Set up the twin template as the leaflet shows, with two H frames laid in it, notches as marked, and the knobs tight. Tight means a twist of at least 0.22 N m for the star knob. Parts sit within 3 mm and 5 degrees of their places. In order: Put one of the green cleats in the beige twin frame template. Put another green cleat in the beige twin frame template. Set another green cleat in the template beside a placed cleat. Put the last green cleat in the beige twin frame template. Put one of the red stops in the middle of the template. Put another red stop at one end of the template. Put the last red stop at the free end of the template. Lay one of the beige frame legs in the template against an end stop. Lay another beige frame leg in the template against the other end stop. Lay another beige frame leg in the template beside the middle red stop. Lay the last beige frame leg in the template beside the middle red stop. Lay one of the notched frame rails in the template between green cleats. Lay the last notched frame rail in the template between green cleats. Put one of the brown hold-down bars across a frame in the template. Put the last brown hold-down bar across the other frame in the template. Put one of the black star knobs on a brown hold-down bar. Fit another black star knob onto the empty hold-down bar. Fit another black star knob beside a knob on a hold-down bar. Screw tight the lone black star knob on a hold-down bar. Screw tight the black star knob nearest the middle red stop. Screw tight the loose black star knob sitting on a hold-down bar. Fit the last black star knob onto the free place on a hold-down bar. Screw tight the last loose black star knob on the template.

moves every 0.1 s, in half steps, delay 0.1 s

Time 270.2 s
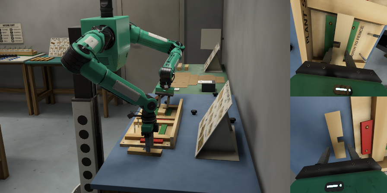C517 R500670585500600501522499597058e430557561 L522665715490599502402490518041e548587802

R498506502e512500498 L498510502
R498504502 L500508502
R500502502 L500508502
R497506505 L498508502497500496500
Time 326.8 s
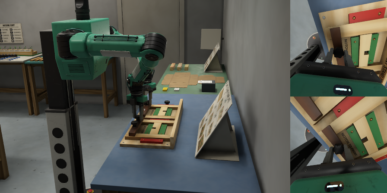C517 R484659656500600500584500445034e507552583 L497660725500600500588500453035e481586814

R496498501500596502500 L499498496500596500500e516484498
R496498499502620502500 L497498496500618498500
R496500499502626502500 L498498498500624498500
R498500498502624502500e479556465 L498498498500624498500e518478497
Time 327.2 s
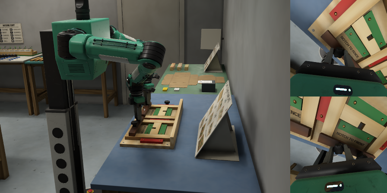C517 R484659656501600500531499405034e505559578 L497660725500600500540500408035e483583814

R498500498502622500500 L498498498500622498500
R498500498502624500500 L498498498500622498500
R498500498504624499500 L498498498500624500500
R498500498504622499500 L498498498500622500500e516480496
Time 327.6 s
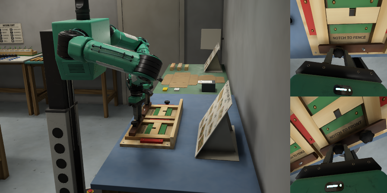C517 R484659656500600499446499416034e500571572 L497660725500600501454500411035e486579813

R498500498504624499500 L498498498498622498500
R497500496504622497500e468554476 L498498498498622500500
R497500496504622497500 L498498498500622500500e518480496
R497500496502622498500 L498498498500622500500
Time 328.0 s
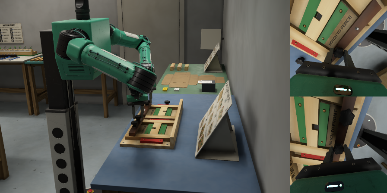C517 R484659657499600499401499489034e494584567 L497660725500600500402500481035e489576812

R497500496502622498500 L498498498500622500500
R497500496502622498500 L498498498500622500500e517478494
R495500497502624498500 L498498498500622500500
R495500497502622498500e461552493 L498498498500622500500
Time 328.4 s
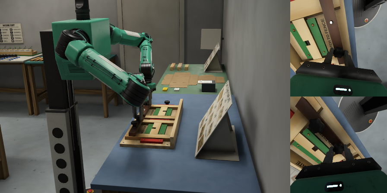C517 R484659657499600500429500570034e487596564 L497660725500600500423500564035e492572811

R495500497502622498500 L498498498500624500500
R495500497500622500500 L498498498500622500500e521474489
R495500497500622500500 L498498498500622500500
R495500497502622500500 L498498498500622500500
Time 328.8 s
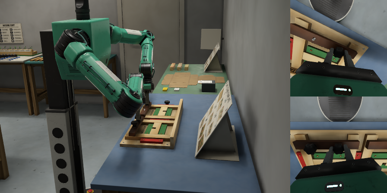C517 R484659657500600500510500600034e478607564 L497660725500600500501500600035e496567809

R495500497502616500500 L498498498500614500500
R495500497502574500500 L498498498500574500500e516480488
R495500497500528500500
hold
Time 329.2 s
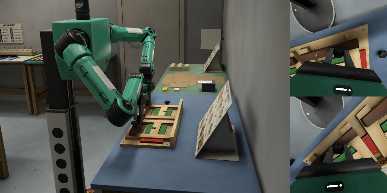C517 R484659657500600500569500573034e469618566 L497660725500600500562500579035e499562807

hold
R498498498500500500500
hold
hold
hold
R498498498500500500500
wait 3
R498498498500500500514 L498498498500500500514
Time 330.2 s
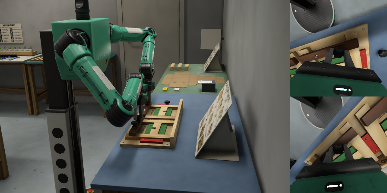C517 R484659657500600500570500572034e469618566 L497660725500600500562500579035e500562807

R497500496500496500512 L498498498500498500512
R495500497500486498500 L498498498500488500500
R496500499500446498500 L498500498500448500500
R498498498500404500500 L498500498500406500500
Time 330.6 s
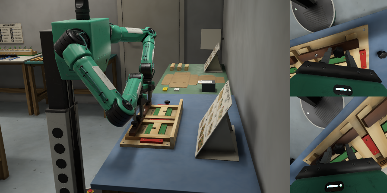C517 R484659656500600500563500577046e469618566 L497660725500600500556500583047e499562807

R500498498500382500500 L498498498500382500500
R498498500500380500500 L498498498500378500500
R498498500500378500500 L498498498500378500500e485520508
R498498498500380500500 L498498498500380500500
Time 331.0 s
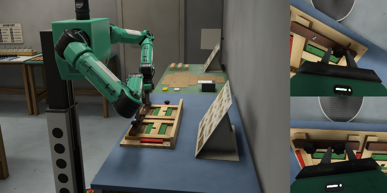C517 R484659657500600500484500599046e478608564 L497660725500600500475500597047e495568810

R498498498500378500500 L498498498500380500500
R498498500498378500500e543440504 L498500500500378500500
R498498500498380500500 L498498498500378500500
R498498498500380500500 L498498498500378500500e489516506
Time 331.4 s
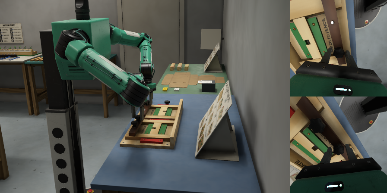C517 R484659656501600500414501550046e487596564 L497660725500600500409500542047e492572812

R498498498500378500500 L498498498500380500500
R498498498500378500500 L498498498500380500500
R498498500498380500500 L498498498500380502500
R498498500498380500500e531438520 L498498498500380502500e492516501
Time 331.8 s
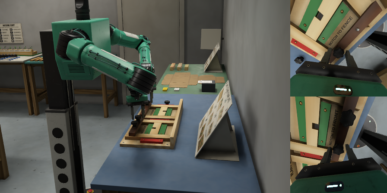C517 R484660656500600500406500465046e494584566 L497660725500600500410500457047e488576813

R498498500500380500500 L498500500500380500500
R498498498500378500500 L498500498500378500500
R496498499498378500500 L498498498500378500500
R498498498498378500500 L498498498500378500500e490516499
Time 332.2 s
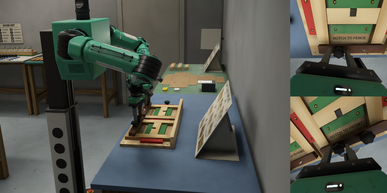C517 R484660657500600500467500405046e500572571 L497660725500600500476500403047e485580814

R498498498500378500500 L498498498500378500500
R498498498500378500500 L498498498500378500500
R498498498498378500500e520438542 L498498498500378500500e490516499
R498498498498388498476 L498498498500386500476
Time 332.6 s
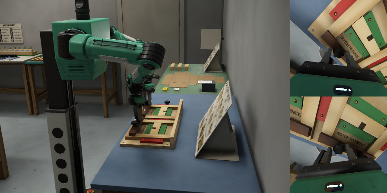C517 R484659656500600500553500415046e505560577 L497660725500600500560500420047e482583814

R498498498500430500500 L498498498500430500500
R498498498500480500500 L498498498500482500500
R496498501502546500500 L499498496500546500500
R496498501502596502500 L499498496500594498500
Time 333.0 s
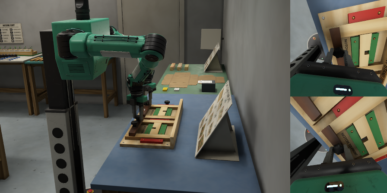C517 R484659656500600500580499440033e507552583 L497660725500600500585500447034e481585814

R496498501502620502500e483554462 L499498496500620498500e518480497
R498498500502624500500 L497498496500624500500
R498498500502624500500 L497498496500622498500
R498498498504624499500 L498498498500624498500
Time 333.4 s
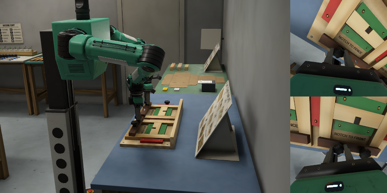C517 R484659656500600499510499400033e504563577 L497660725500600500518500402034e484582814

R498498498504624499500e473558465 L498498498500624500500e518480496
R498498498504624499500 L498498498500624500500
R498498498504624499500 L498498498500622498500
R498498498504624497500 L498498498500622498500e516480496
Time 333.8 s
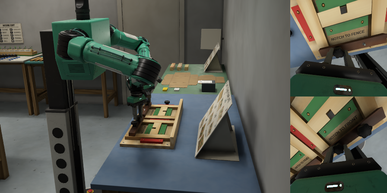C517 R484659657500600499428499430033e499575570 L497660725500600500434500425034e487579813

R497498496504622497500 L498500498500620500500
R497498496504622497500e467552478 L498500498500620498500
R497498496502622498500 L498500498500622498500
R497498496502622498500 L498500498500622500500e517480494
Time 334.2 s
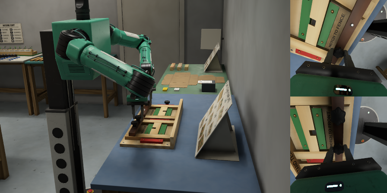C517 R484660657499600499401499512033e492587566 L497660725500600500400500503034e490575812

R497498496502622498500 L500500498500622498500
R495498497502624498500 L500500498500622498500
R495500497502624498500 L500500498500622498500e519476491
R495500497502624498500 L500500498500622498500
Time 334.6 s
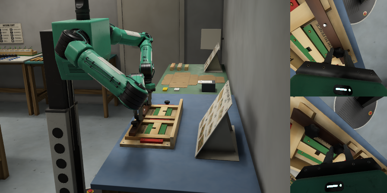C517 R484660657499600500447500585033e485599564 L497660725500600500439500579034e493571811

R495500497500620498500e458554500 L500500498500620500500
R495500497500622498500 L500500498498622500500
R495500497502624498500 L500500498498622500500
R495500497502616500500 L500500498500616500500e522472487
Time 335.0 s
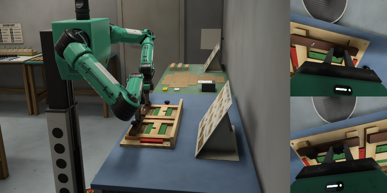C517 R484660657500600500531500595033e475611564 L497660725500600500522500597034e497566809

R495500497500574500500 L500500498498574500500
hold
L500498498498504500500
hold
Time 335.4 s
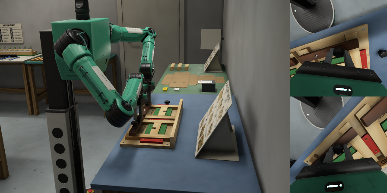C517 R484660657500600500569500572033e469618566 L497660725500600500562500579034e499562807

hold
R498498498500500500500 L498498498500500500500
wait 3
R497500496500498500514 L498498498500496500515
R495500497500488498512 L500498498498486500512
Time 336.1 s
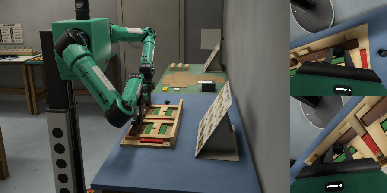C517 R484660657500600500569500572033e469618566 L497660725500600500562500578038e500562807

R495500497500446498500 L500500498498446500500
R496498499500404500500 L498500498500404500500
R498498500500384500500 L496498499500384500500
R500498500500380500500 L498498498500380500500
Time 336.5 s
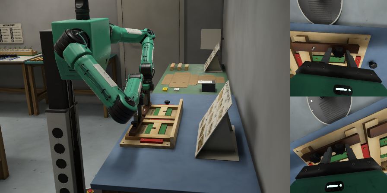C517 R484660656500600500529500596045e473614565 L497660725500600500519500598046e497565809

R498498498500378500500 L498498498500378500500e487520506
R498498498500378500500 L498498498500378500500
R498498498498378500500 L498498498500378500500
R498498500498378500500 L498500498500378502500
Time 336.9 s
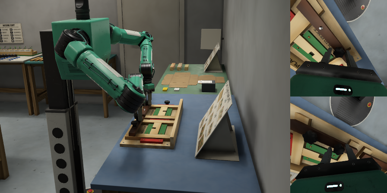C517 R484660656501600500444500583045e482602563 L497660725500600500436500577046e494569811

R498498500500378500500e541438506 L498498498500378500500e488518504
R498498498500378500500 L498498498500378500500
R498496498500380500500 L498498498500380500500
R498498498498378500500 L498498498500378502500
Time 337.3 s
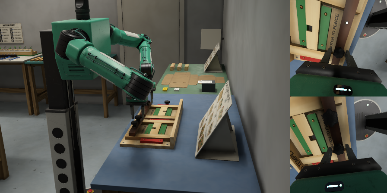C517 R484660656501600500400501509045e490590565 L497660725500600500400500499046e490574812

R498498500498378500500 L498498498500378500500e488516504
R498498500498380500500 L498500498500378500500
R498498498500380500500 L498498498500380500500
R498498498500378500500 L498498498500378500500e488516504
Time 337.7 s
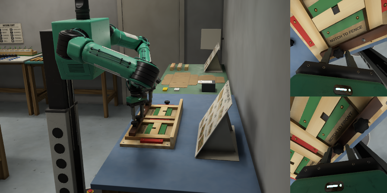C517 R484660657501600500430500429045e497578569 L497660725500600500437500422046e487578813

R498498498500378500500 L498498498500378500500
R498498498498380500500 L498498498500380500500
R498498498498378500500e525436535 L498498498500380500500
R498498500498376500500 L498498498498378500500e488514502
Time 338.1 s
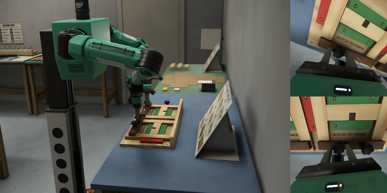C517 R484660656500600500511500401045e502566574 L497660725500600500520500402046e484582814

R496498501500378500500 L498498498498378500500
R498498498500386500476 L498498498500386500476
R497498496500430500500 L496498499500428500500
R496498499500482500500 L498498498500482500500
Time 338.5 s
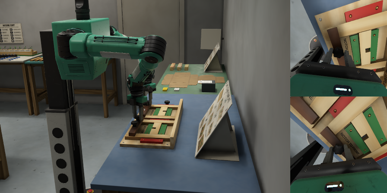C517 R484660656500600500581500441034e507554582 L497660725500600500586500448035e481585814

R496498499500546500500 L499498496500546498500
R496498499500596500500 L499498496500596498500e516482498
R496498499500620500500 L499498496500620498500
R496498499502624500500 L499498496500624498500
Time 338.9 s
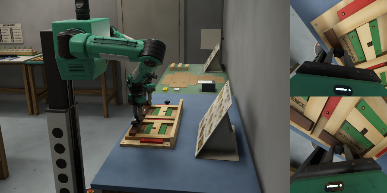C517 R484660656500600500551500414033e506557580 L497660725500600500559500419034e482584814

R496498499502624500500e479556467 L500498498500622498500
R496498499502624500500 L498498498500622498500e518480497
R496498499502626500500 L498498498500624498500
R496498499502626500500 L498498498500624498500
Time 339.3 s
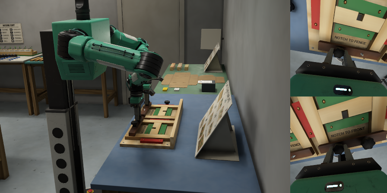C517 R484660656500600499465499406033e502569573 L497660725500600500474500403034e485581813

R496498499504624499500 L498498498498622498500e514480496
R496498499504624499500 L500498498498622498500
R496498499504624499500e466556476 L500498498498622498500
R496500499504626497500 L500498498500622498500
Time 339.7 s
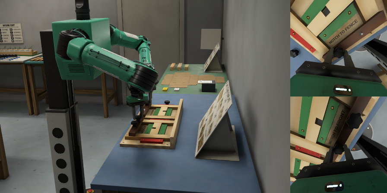C517 R484660656500600499406499467033e496582568 L497660725500600500409500459034e488577813

R498500498504626497500 L498498498500622498500e517478494
R498500498504624497500 L500498498500622498500
R497500496502626498500 L500498498500624498500
R497500496502624498500e460556489 L500498498500622498500e517478494
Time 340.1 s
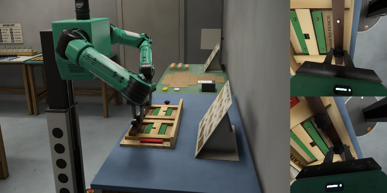C517 R484660657499600499415500552033e488593565 L497660725500600500411500545034e491573811

R497500496502626498500 L500498498500622498500
R497500496502624498500 L500498498500620498500
R497500496502624498500 L500500498498620498500e517474492
R497500496502624498500 L500500498498622498500
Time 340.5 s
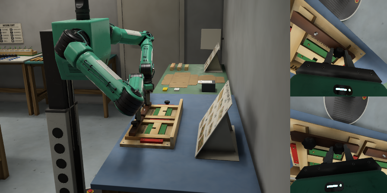C517 R484660657499600500487500599033e480605564 L497660725500600500478500598034e495569810

R497500496500626498500 L500500498498624498500
R497500496500616498500 L500500498498614500500
R497500494500576498500e470530504 L500500498498572500500
hold
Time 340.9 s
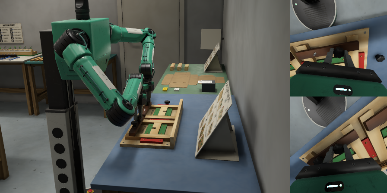C517 R484660657500600500564500577033e470617566 L497660725500600500558500582034e499563807

L500498498498504500500
hold
R497500494500502498500
R498498498500500500500 L498498498500500500500
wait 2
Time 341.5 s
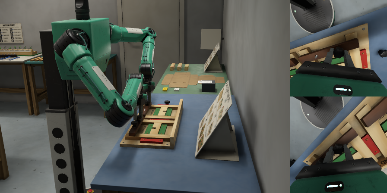C517 R484660657500600500568500573033e469618566 L497660725500600501562500578034e499563807

hold
L498498498500500500500
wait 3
R498498498500500500514 L498498498500500500514
R497500496500500500512 L498498498500496500512
R497500496500490498500 L500498498498486500500
R497500496500450498500 L500498498498446500500
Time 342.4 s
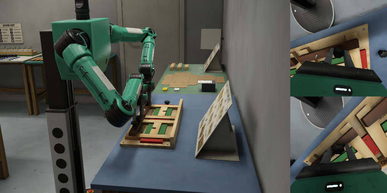C517 R484660657500600500568500574045e469618566 L497660725500600500561500580034e499563807

R498498498500406500500 L498500498500404500500
R498498500500384500500 L496500499500382500500
R498498500500380500500 L498498498500380500500
R498498498500378500500 L498498498500378500500e487518508
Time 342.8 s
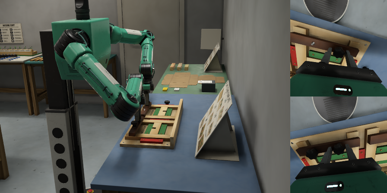C517 R484660657500600500507500600045e475611564 L497661725500600500497500600046e496567809

R498498498500378500500 L498498498500378500500
R498498498500380500500 L498498498500380500500
R498498500500380500500e543438504 L498498498500380500500
R498498500500378500500 L498498498500378500500
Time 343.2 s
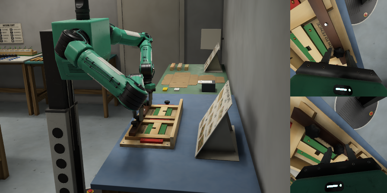C517 R484660656500600500427500569045e484599564 L497660725500600500421500561046e492571811

R498498498498378500500 L498498500500380500500
R498498498498380500500 L498498498500380500500e488516504
R498496500500378500500 L498498498500378500500
R498498498500378500500 L498500498500378500500
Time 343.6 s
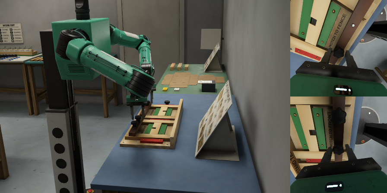C517 R484660656500600500401500487045e492587566 L497660725500600500403500477046e489576812

R498498498500380500500 L498500498500380502500e488518504
R498498498500380500500 L498498498500380500500
R498498498498380500500 L498498498500378500500
R498498498498378500500e528438530 L496498499498378500500e488512502
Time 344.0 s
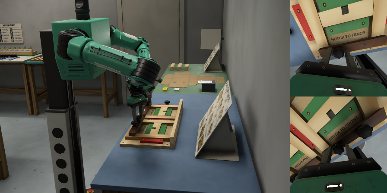C517 R484660656500600500447500415045e498575570 L497660725500600500456500410046e486579813

R498498500500378500500 L498498498498380500500
R498498500500380500500 L498498498500380500500
R496498499498380498500 L498498498500378500500
R498498498498378498500 L498498498500378500500
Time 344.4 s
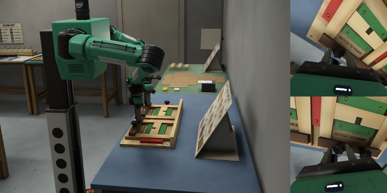C517 R484660657500600500532500405045e504563576 L497660725500600500542500409046e483583814

R498498498500386500476e518442540 L498498498500386500476e490514501
R498498498500428500500 L498500498500430500500
R498498498500482500500 L498498498500482500500
R496498499500546500500 L499498496500546500500
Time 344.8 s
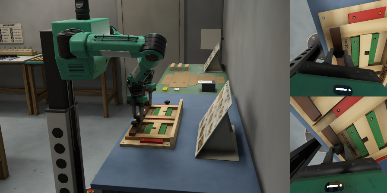C517 R484660656500600500583500444034e507552583 L497660725500600500588500452034e481586814

R496498499500596500500 L499498496500596500500
R496498499502620502500 L499498496500620498500
R496498499502624502500 L500498498500624498500e518478497
R496498499502624502500e479554463 L498498498500624498500
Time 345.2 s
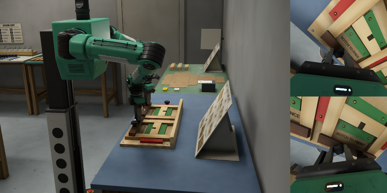C517 R484660656501600499531499405034e505560578 L497660725500600500540500408034e482584814

R496498499502626502500 L498498498500624498500
R496498499504624499500 L500498498500622498500
R498498498504624499500 L500498498500622498500
R498498498504624499500 L500498498500624498500e518478496
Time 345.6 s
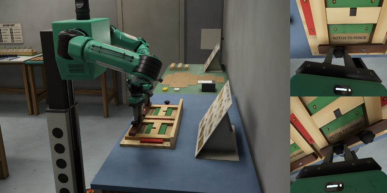C517 R484660656500600499446499416034e500572572 L497660725500600500454500411034e485580813

R498498498504624499500 L500498498500622498500
R498500498504626499500e466556474 L500498498498622498500
R498500498504624497500 L500498498498622498500
R497500496504624497500 L498498498498622498500e517476494
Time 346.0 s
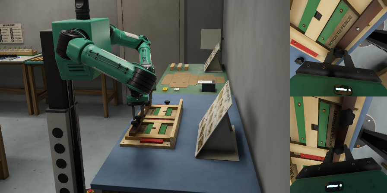C517 R484660657499600499401499489034e494584567 L497660725500600500402500480034e489576812

R497500496504626497500 L500498498498624498500
R497500496502626498500 L500500498498622498500
R497500496500624498500 L500500498498622498500
R497500496500622498500e459554496 L500500498498622498500
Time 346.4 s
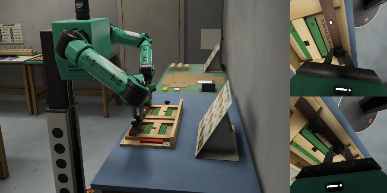C517 R484660657499600500429499571034e486596564 L497661725500600500423500564034e492572811

R495500497500624498500 L500500498498622498500
R495500497500624498500 L500500498498620498500e517476492
R495500497500624498500 L500500498498622500500
R495500497500622500500 L500500498498620500500
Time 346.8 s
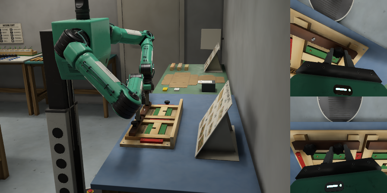C517 R484660657500600500510500599034e477608564 L497661725500600501501499600034e496568809

R495500497500616500500e455548508 L500500498498612500500e518474487
R495500497500576500500 L500500498498574500500
R495500497500530500500 L500500498498528500500
hold
